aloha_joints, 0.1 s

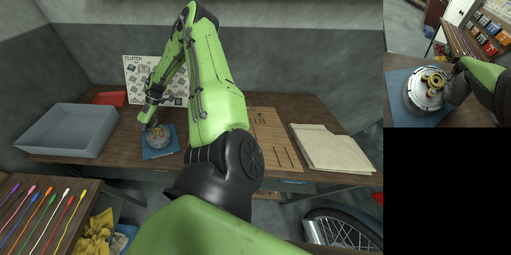R joints -50 124 95 42 60, 425 -347 93, -1 2 -100, 22 97 2, 5, tips 18 32 106, 18 61 108, 7 44 74, -10 40 66. Torso joints 713. Base. Head -66 52. Camera 81 -69 611, 25 -56 -79, -91 -41 0
[-0.879, 2.160, 1.653, 0.734, 1.055, 0.05, 0.018, 0.032, 0.106, 0.018, 0.061, 0.108, 0.007, 0.044, 0.074, -0.010, 0.040, 0.066, 0.713, 0.000, 0.000, 0.000, -1.153, 0.909]

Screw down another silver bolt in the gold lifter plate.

[-0.908, 2.214, 1.627, 0.789, 0.961, 0.06, 0.018, 0.032, 0.106, 0.018, 0.061, 0.107, 0.007, 0.043, 0.074, -0.010, 0.040, 0.066, 0.713, 0.000, 0.000, 0.000, -1.152, 0.909]
